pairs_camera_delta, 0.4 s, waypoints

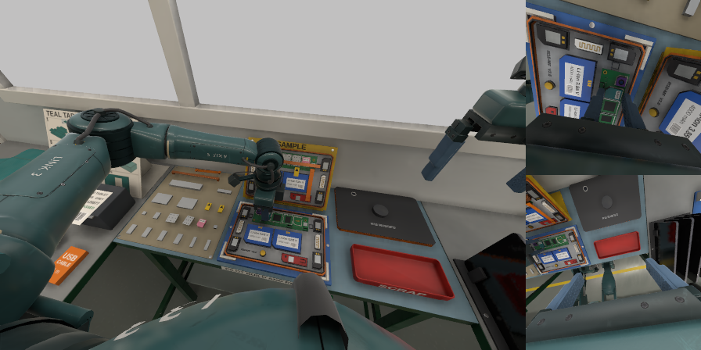R 324 3 297, 0 73 69, 98 14 -15, 110. L 11 107 575, 0 73 69, 21 -67 71, 32. Base. Head 12 43. Camera 1265, 0 -73 -69

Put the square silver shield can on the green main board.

R: position x=+0 y=+0 z=+0 | L: position x=-151 y=-12 z=-14 rotation rx=+0.1 ry=-0.3 rz=-0.4 grip=+6 | base forward=+0 left=+0 turn_left=+0.0
